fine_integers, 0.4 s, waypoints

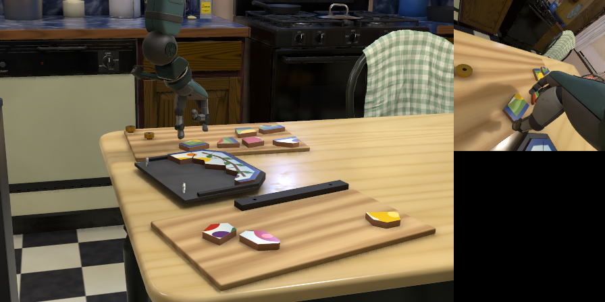R 343 315 804, 4 -3 -100, 64 77 0, 46, tips 15 5 124, 15 89 125, 7 43 74. Base. Camera 409 -1138 1198, 1 96 -29, 100 0 2
34299,31542,80353,10520,29096,-260,4645,1475,469,12423,1457,8906,12484,651,4322,7441,0,0,0

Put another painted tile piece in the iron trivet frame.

34378,31591,77828,10344,29142,-262,4682,1482,552,12423,1459,8815,12484,652,4323,7452,-1,0,4
